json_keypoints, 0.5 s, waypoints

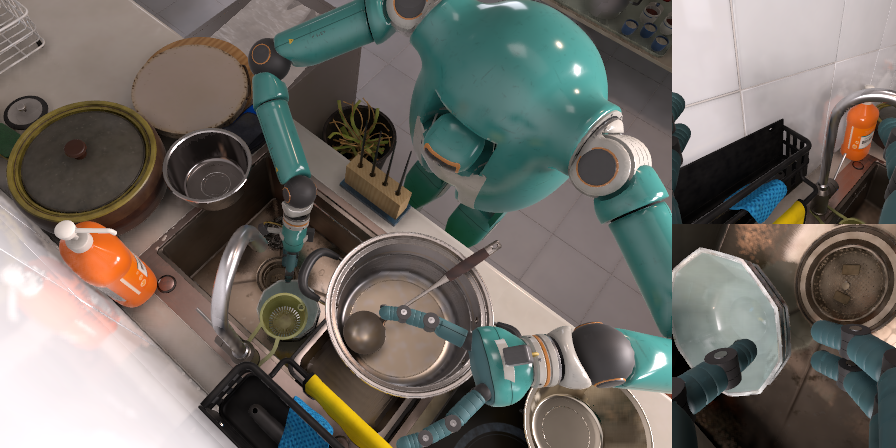R 502 -95 114, 38 25 -89, -58 -69 -44, 37, tips 0 -27 145, 12 26 147, -12 26 147. L 577 260 651, 82 -57 -7, -57 -82 -3, 126, tips 0 75 145, 12 -74 147, -12 -74 147. Base. Camera 701 257 1228, -30 -30 -91, -76 64 4
{"right": {"points": [456.1, -125.2, 220.4, 518.1, -75.7, 126.0, 485.2, -114.5, 101.0], "thumb": [0.0, -27.5, 145.3], "index": [11.5, 26.3, 146.7], "middle": [-11.5, 26.4, 146.6]}, "left": {"points": [478.6, 328.6, 659.2, 535.0, 200.4, 648.5, 618.7, 320.1, 653.6], "thumb": [0.0, 75.1, 145.4], "index": [11.5, -74.1, 146.5], "middle": [-11.5, -74.1, 146.5]}, "base": [0.0, 0.0, 0.000]}

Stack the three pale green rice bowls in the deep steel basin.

{"right": {"points": [467.6, -108.4, 178.5, 523.9, -65.7, 79.8, 502.1, -91.4, 63.3], "thumb": [0.0, -18.9, 143.4], "index": [11.5, 18.6, 145.2], "middle": [-11.5, 19.0, 145.2]}, "left": {"points": [478.7, 328.4, 660.1, 535.4, 200.4, 649.1, 618.8, 320.2, 654.4]}, "base": [0.0, -0.2, 0.000]}
